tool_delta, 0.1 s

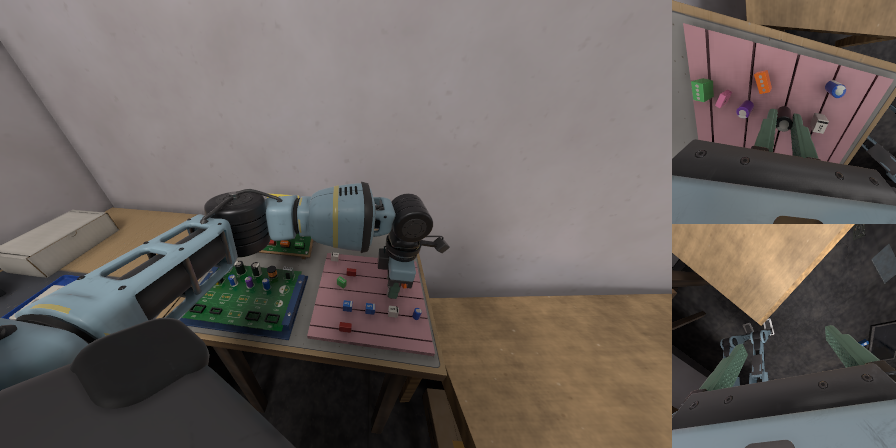R 424 254 -94, 0 100 0, 85 0 -53, 110. L 137 446 346, 0 100 0, -14 0 -99, 20. Base. Head 32 36. Camera 472, 0 59 81, 100 0 0

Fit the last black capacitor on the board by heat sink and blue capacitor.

L500500494500500500491 B500500500 E499500
